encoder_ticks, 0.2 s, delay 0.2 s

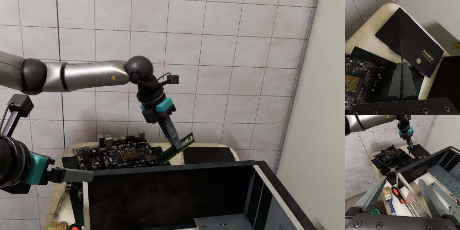R joints 25 41 -21 143 -115 75 4, 346 -22 234, 41 72 -57, 87 -50 -1, 80. L joints 50 37 -35 73 -135 77 60, 587 286 96, 46 -3 -89, 62 -71 34, 2. Torso joints 168. Camera 437 -597 636, 13 88 -45, 99 -11 8
2328,2520,1812,3669,744,2903,2093,80,2616,2471,1648,2879,517,2920,2732,2,168

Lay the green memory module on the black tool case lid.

2328,2520,1812,3669,744,2902,2093,80,2613,2404,1684,2798,449,2783,2862,0,168
